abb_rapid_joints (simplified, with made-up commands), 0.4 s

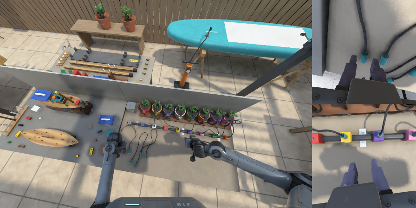R joints 11 61 -66 122 -24 -59 99, 297 -240 143, 35 0 -94, 0 -100 0, 30. L joints -19 -2 7 95 -8 -96 3, 222 269 41, -36 -2 -93, 5 -100 0, 30. Torso joints 625. Base. Head 0 66. Camera 220 0 955, 41 0 -91, 0 -100 0
T_ROB_R: MoveAbsJ [11.5,60.7,-66.1,121.5,-24.1,-59.1,99.5], v10, fine, tool0;
T_ROB_R: g_MoveTo 29.8;
T_ROB_L: MoveAbsJ [-19.3,-1.9,7.3,94.6,-7.8,-96.4,3.2], v10, fine, tool0;
T_ROB_L: g_MoveTo 29.8;
Set_torso [624.9];
Set_base [0.0,0.0,0.0];
Set_head [0.0,65.9];

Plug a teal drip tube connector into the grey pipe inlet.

T_ROB_L: MoveAbsJ [-13.5,-1.6,7.9,83.9,-6.7,-100.1,3.8], v150, fine, tool0;
Set_base [-0.1,0.0,0.0];
